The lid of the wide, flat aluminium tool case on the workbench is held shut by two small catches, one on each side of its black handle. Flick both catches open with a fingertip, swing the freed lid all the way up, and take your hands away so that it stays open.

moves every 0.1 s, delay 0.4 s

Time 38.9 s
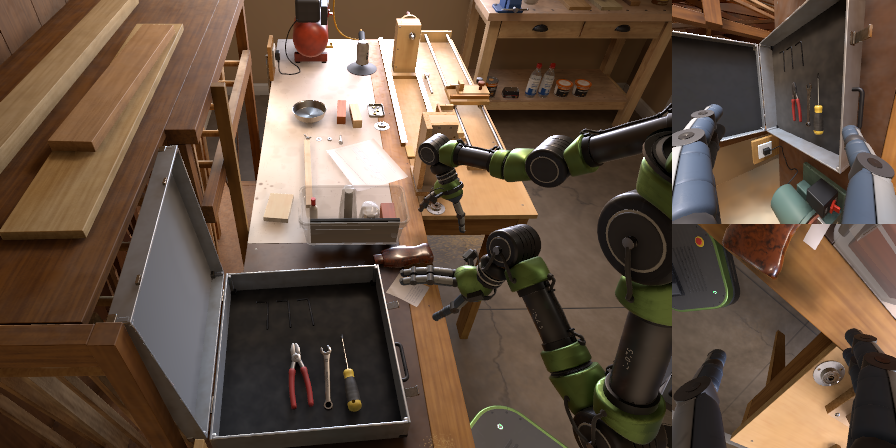C544 R588754524500600500428500570126t500425646i512574647m488574647e634667480 L550706409419558514557582491126t500575646i512426647m488426647e615691328

hold
hold
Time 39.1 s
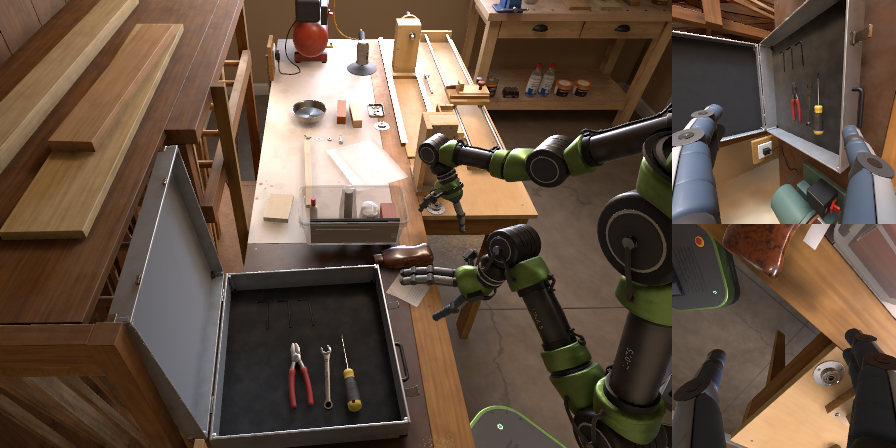C544 R588754524500600500428500570126t500425646i512574647m488574647e634667480 L550706409419558514557582491126t500575646i512426647m488426647e615691328

done
